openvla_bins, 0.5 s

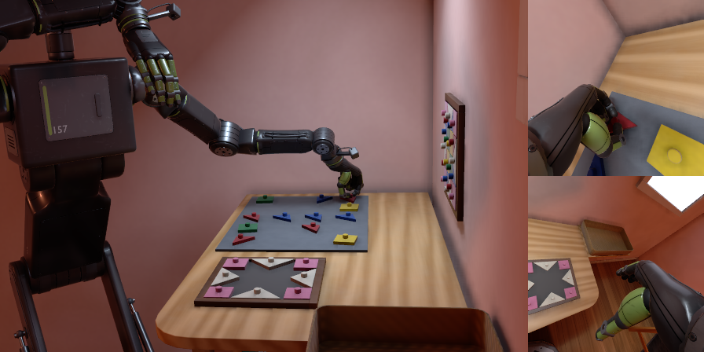R -205 -157 1225, 5 97 23, 56 16 -81, 96, tips 15 -12 123, 21 106 124, 4 106 125, -13 107 122, -28 104 102. L 271 69 1912, 4 97 24, -74 19 -65, 4, tips 18 -32 106, 19 -58 108, 7 -43 74, -10 -40 66, -22 -39 60. Base. Camera 1311, -6 -97 -23

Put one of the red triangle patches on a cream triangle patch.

128 128 128 128 128 128 255 128 128 128 128 128 128 128 128 128 128 128 128 128 128 128 127 125 128 128 128 128 1 129 125 126 128 132 126 128 128 126 128 128 126 129 128 125 128 128 128
